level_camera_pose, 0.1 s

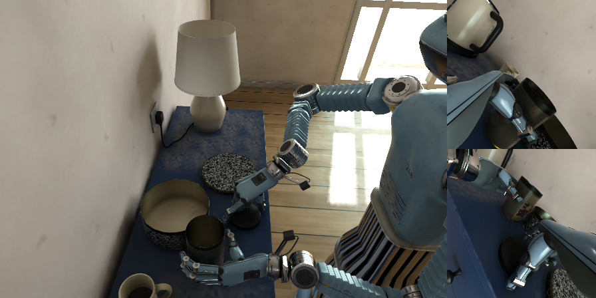R 81 762 596, 0 100 0, -90 0 -43, 70, tips 17 25 127, 16 156 128, 7 69 82, -9 63 72, -21 60 63. L -28 691 440, -56 10 82, 83 0 56, 108, tips 16 -23 126, 25 -155 127, 7 -155 127, -11 -156 122, -28 -156 103. Camera 776, 1 64 77, 100 -2 0
R520690399500600500410500457070t500500500i500500500m500500500r500500500l500500500 L493673360444510582583500556108t500500500i500500500m500500500r500500500l500500500

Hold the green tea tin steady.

R520691399500600500410500457071t500495499l501500500 L492673361444510582583500556108
